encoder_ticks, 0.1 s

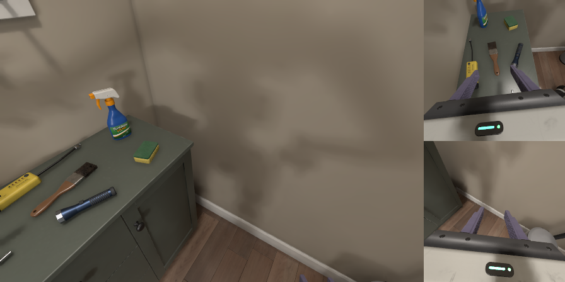R joints -42 37 -20 128 -36 -41 -115, 327 -250 759, 79 0 -62, 0 -100 0, 60. L joints -42 55 67 99 95 -80 -41, 358 585 997, 63 -22 -74, -33 -94 0, 92. Torso joints 387. Base. Head 6 40. Camera 155 8 1366, 76 7 -64, 10 -100 0
1570,2469,1815,3507,1637,1584,736,60,1568,2678,2815,3171,3128,1137,1579,92,387,0,0,2048,2111,2504

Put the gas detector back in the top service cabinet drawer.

done
